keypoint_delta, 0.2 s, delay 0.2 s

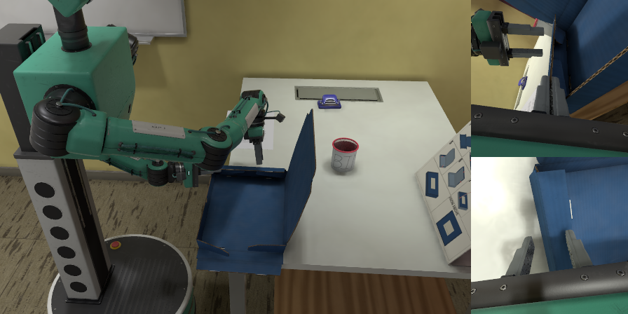R 67 951 1286, 11 92 -37, -10 -36 -93, 46. L -83 971 1262, 96 11 25, -3 96 -29, 2. Base. Camera 1030, -1 59 81, 100 2 0

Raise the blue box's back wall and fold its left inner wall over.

R500523507500498494500496495 L501494500498517495500483504 B500500500
